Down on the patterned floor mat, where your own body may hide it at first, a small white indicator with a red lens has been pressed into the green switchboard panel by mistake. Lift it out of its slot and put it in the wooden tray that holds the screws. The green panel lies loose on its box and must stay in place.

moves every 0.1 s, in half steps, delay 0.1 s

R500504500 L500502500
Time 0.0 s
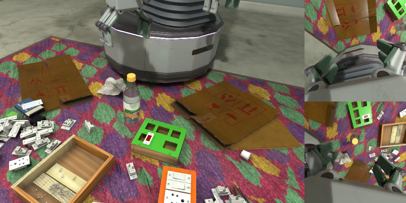C538 R485559395500600500423500436112e412456445 L564546445500600500422500437112e597479538

R501508503 L501508503
R496522498e500518500 L497522496e500518500
R494540493e499534497 L494538493e499536497
R497554496e501548498 L497552496e500548500
R502552496e503548499 L499552497e501544503
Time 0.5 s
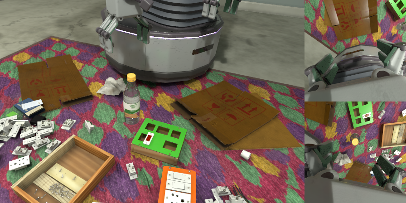C538 R485565395500600500423500437112e412459446 L564552445500600500422500437112e597482538

R501550498e502546501 L501550498e501542503
R500546500e500542500 L502546501e503542504
R500540500e497538501 L502538501e504542506
R502528501e494532499 L502528501e506538505
L500512500
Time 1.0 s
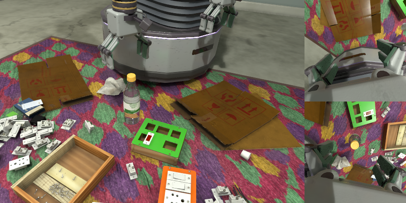C538 R485576395500600500423500437112e413471446 L564563445500600500422500437112e597494538

hold
hold
hold
hold
R502504496
R504504491498504499500
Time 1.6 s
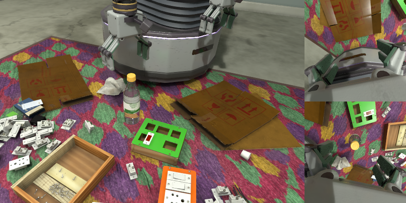C538 R485576395500600500423500437112e412473446 L564564445500600500422500437112e598496538

R513504477496510498500
R522502462494518499491
R534502447489526499500
R537504440486532498479
R538508438484536497500
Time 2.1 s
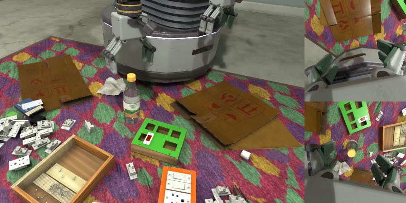C538 R490576388500600495415497447103e417477445 L564564445500600500422500437112e598496538

R535510439484536497480
R536516442484536497500
R534524445484536497480
R532532451484536497500
R528540454482536496480
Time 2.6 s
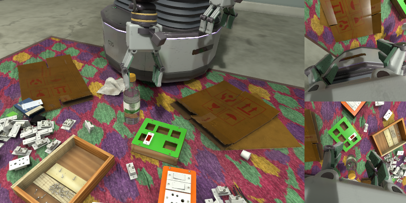C538 R499579373499598482403495477068e430487446 L564564445500600500422500437112e598496538

R523550460482538496500
R520556467484538497480
R515566474484538497500
R511570481481536498500
R506580492483536499500
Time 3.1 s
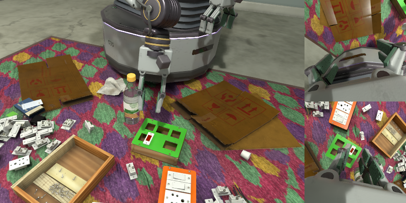C538 R505592363493595469401496511034e448495447 L564564445500600500422500437112e598496538

R504582497484532497500
R499576502490520498500
R497562505
R498538504
R498522504
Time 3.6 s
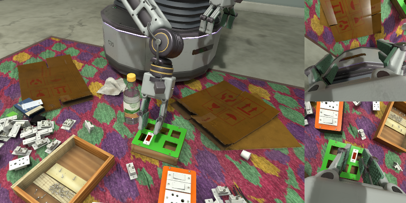C538 R506610362486591462406500533034e464497447 L564564445500600500422500437112e598496538

R500510500
hold
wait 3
L500502500
R498506499
hold
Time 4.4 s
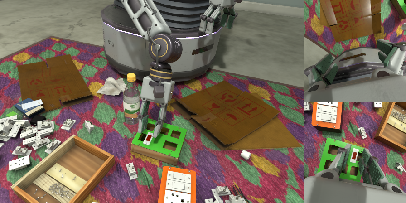C538 R506613363487591462406500533034e466497446 L564564445500600500422500437112e598496538

hold
hold
R500508500
R500512500
R499514502
R499514502
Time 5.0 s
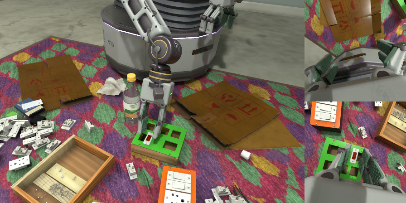C538 R506614363487591462406500533034e467497446 L564564445500600500422500437112e598496538

R497514501
R497514501
R500514500
R500514500
R500514500
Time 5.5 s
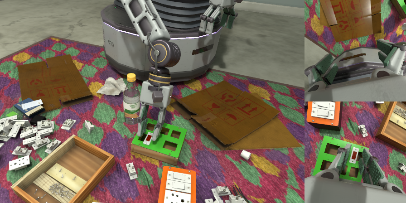C538 R505617363487591462405500533034e469497445 L564564445500600500422500437112e598496538

R497516501
R500514500
R501512498
R500504500
R499504502
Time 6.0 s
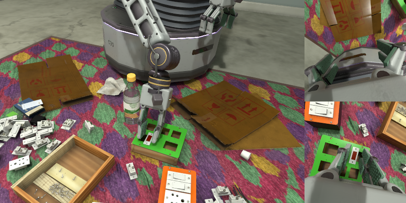C538 R505619363487591462405500533034e471497443 L564564445500600499422500437112e598496538

hold
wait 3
R501504498500500500490
R501504498500500500490
R501504498498500499476
R500504500
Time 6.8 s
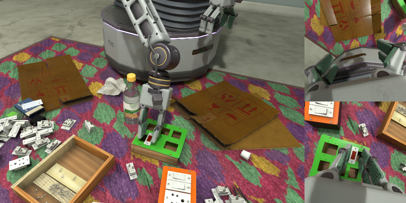C538 R505619363487591462405500533026e471497443 L564564445500600500422500437112e598496538

R500504500500500500500
hold
hold
hold
R500500500
R500494500
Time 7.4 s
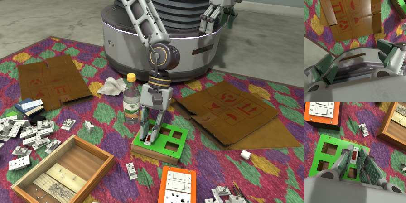C538 R505619363487591461406500533020e471497443 L564564445500600500422500437112e598496538

R500486500
R500482500
R498480499
R498480499
R497488501
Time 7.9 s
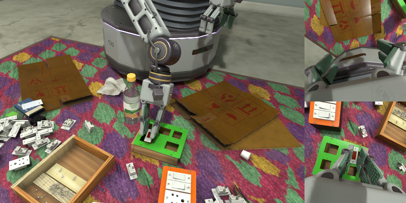C538 R505614363487591461406500533020e467497446 L564564445500600500422500437112e598496538

R501494498
hold
hold
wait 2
R500502500
R500496500
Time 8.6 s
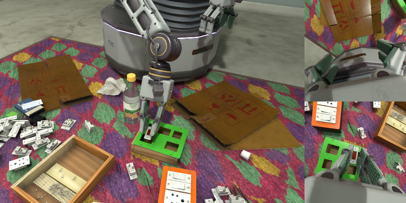C538 R505612363487591461406500533020e465498447 L564564445500600500422500437112e598496538

R497482496
R494466493
R490446489500502500500
R481430484498502499500
R466422478496504498500
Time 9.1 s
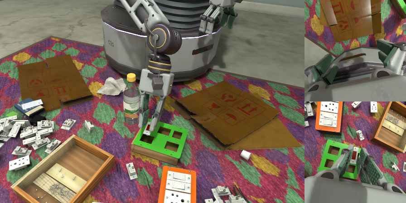C538 R504604362486591461406500533020e460498450 L564564445500600500422500437112e598496538

R450426474496504498500
R430440470498504499500e432482504
R415458469498504499500e432478499
R403478468497506496500
R397494470495506496500
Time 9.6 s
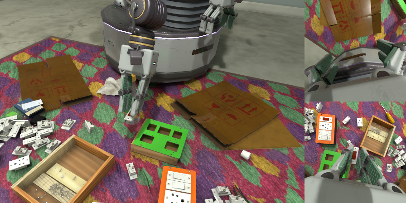C538 R490587355486590459407502536020e443494452 L564564445500600500422500437112e598496538

R394506468496504498500
R396512471496504498500
R400526473496506498500
R409544482496506498500
R428566488496504498500
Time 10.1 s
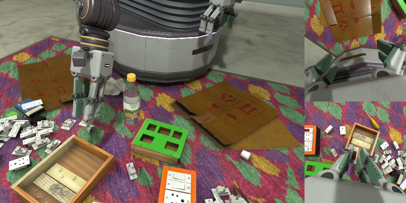C538 R463587348487589457409506540020e432489452 L564564445500600500422500437112e598496538

R451584497496504498500
R473594505
R490596511498502499500
R499586511
R504576511
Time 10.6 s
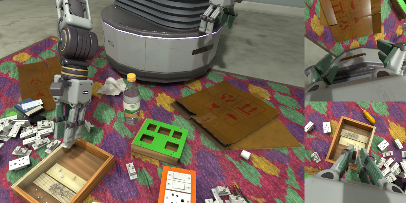C538 R451608347487588455410508543020e441492446 L564564445500600499422500437112e598496538

R504560506
R504546502
R501530498
R502518501
R500510500
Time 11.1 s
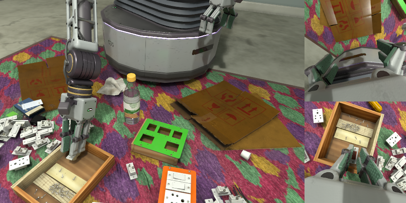C538 R451621349487588455410509543020e455492437 L564564445500600500422500437112e598496538

hold
hold
hold
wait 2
R499506497
hold
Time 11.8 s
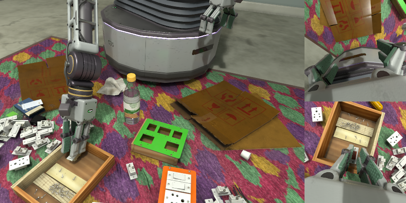C538 R451622349487588455410508543020e456492436 L564564445500600500422500437112e598496538

R501506498
hold
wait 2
R501508498
R500510500
R500510500
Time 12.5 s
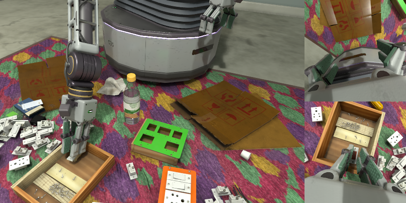C538 R452622349487588455410509543020e456492435 L564564445500600500422500437112e598496538

R498510499
R498512499
R501512498
R501510498
R500510500
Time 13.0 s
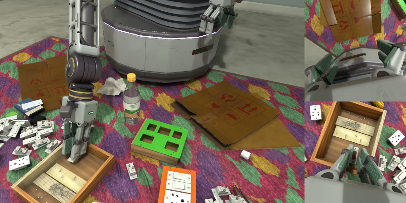C538 R452624349487588455410509543020e459491432 L564564445500600500422500437112e598496538

R500512500
R499506497
hold
R498506499
hold
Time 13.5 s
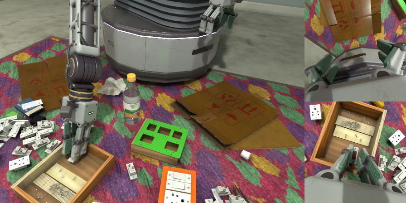C538 R452624349487588455410509543020e460491432 L564564445500600500422500437112e598496538

hold
hold
R499506497500500500510
hold
hold
hold
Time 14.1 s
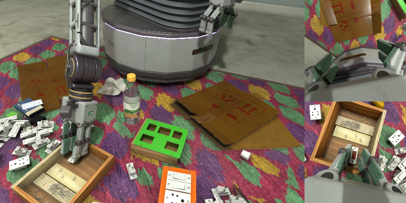C538 R452624349487588455410509543030e460491432 L564564445500600500422500437112e598496538

hold
R501502498
R501496498
R498482499
R498472499
R500460500
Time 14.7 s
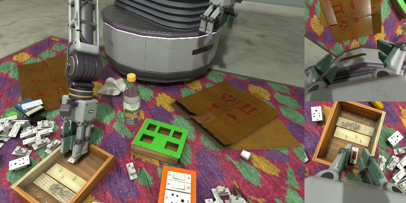C538 R452621349487588455410508543030e455492436 L564564445500600500422500437112e598496538

R502452501
R501444503
R500434500
R500424500
R500428500
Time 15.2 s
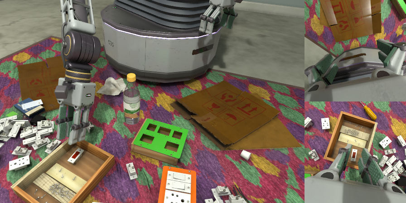C538 R452607349487588455410508543030e440492449 L564564445500600500422500437112e598496538

R500444500
R499464497e470488512
R499482497e480492504
hold
hold
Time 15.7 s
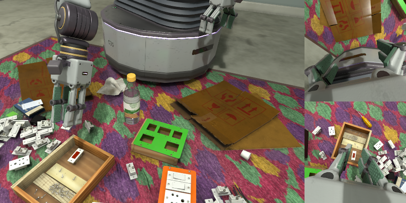C538 R452593349487588455410509543030e431489454 L564564445500600500422500437112e598496538

R500504500
R503502499
R507498499
R521486499
R538474498500500500495
R564466501502498501500
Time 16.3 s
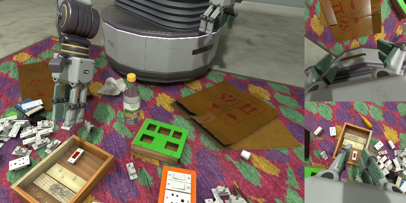C538 R454591349487588455410509543030e431489455 L564564445500600500422500437112e598496538

R585464507502498501491
R600474518504496502500
R607486526504496502492
R611496532505494503500e544518501
R610502534505494504490e547518500
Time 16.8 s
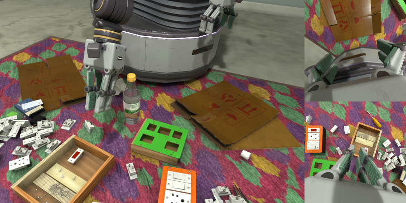C538 R476583352487589456409507541011e437493457 L564564445500600500422500437112e598496538

R608506533505494504500e552518498
R607512537505494503500
R600526536505494503500
R592546534504494502500
R572570529504496502500
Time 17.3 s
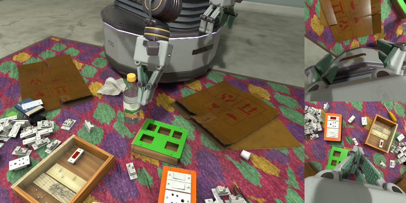C538 R504585362486590459407502536000e451497456 L564564445500600500422500437112e598496538

R553588525504496500500
R529598518504496500500
R512598512
R503584508
R499564506
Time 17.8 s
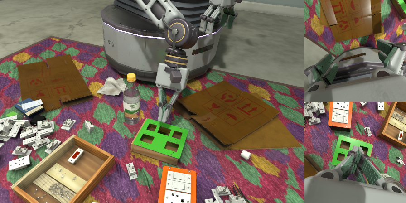C538 R516606367486591462406500533000e468499452 L564564445500600500422500437112e598496538

R496540503
R497522501
hold
R500504500500500500500
hold
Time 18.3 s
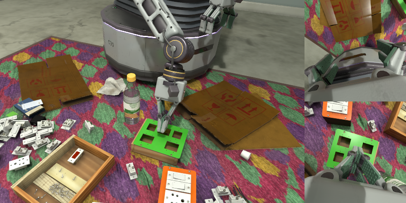C538 R516615368487591462406500533000e474498448 L564564445500600500422500437112e598496538

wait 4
R500502500
hold
hold
hold
R500510500
R499516497
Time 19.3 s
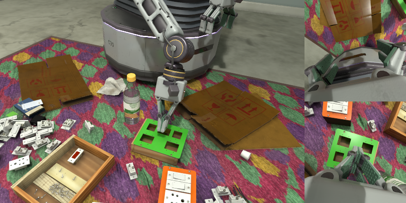C538 R516615369486591462406500533000e474498449 L564564445500600500422500437112e598496538

R500522500
R497522501
R497520501
R496514500
R492508503
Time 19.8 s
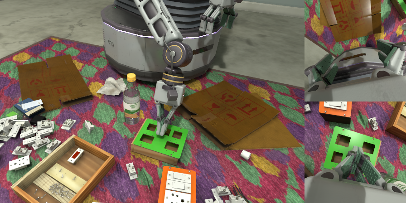C538 R515619369487591462406500533000e478497446 L564564445500600500422500437112e598496538

R492504503
R493504501
R493504501
hold
hold
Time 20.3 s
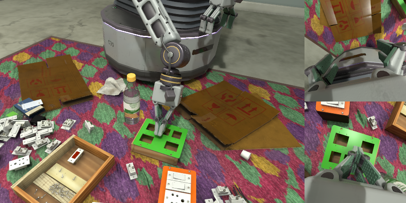C538 R514620369487591462406500533000e476498447 L564564445500600500422500437112e598496538

R500504500
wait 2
R500500500
R503494499
R504478497
R508460497500500500532e465504519
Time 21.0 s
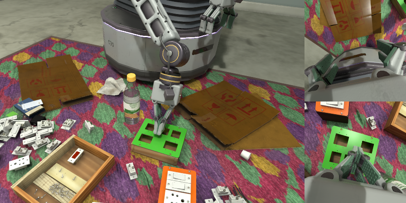C538 R514619369487591462406500533000e475498447 L564564445500600500422500437112e598496538

R512438497
R518422495500500500540
R518412495500500500540
R516412494500500500540
R513426495500500500540
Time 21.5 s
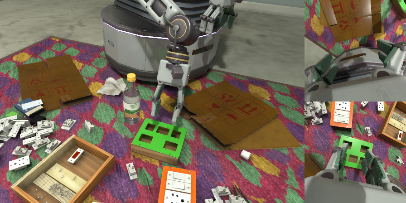C538 R517599368487591461406500533056e465499454 L564564445500600500422500437112e598496538

R511448496
R505474498
R504488497
R501498498
hold
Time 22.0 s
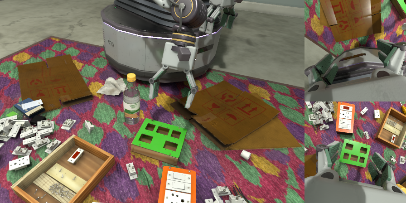C538 R519589367487591461406500533090e462499456 L564564445500600500422500437112e598496538

hold
hold
hold
hold
hold
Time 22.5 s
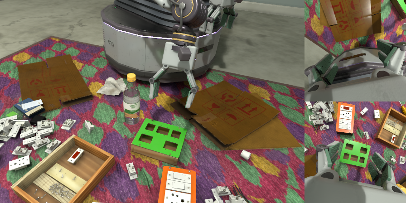C538 R519589367487591461406500533090e462499456 L564564445500600500422500437112e598496538

hold
hold
hold
hold
hold
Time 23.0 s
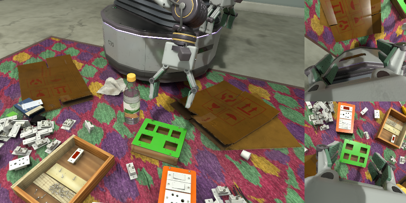C538 R519589367487591461406500533090e462499456 L564564445500600500422500437112e598496538

done
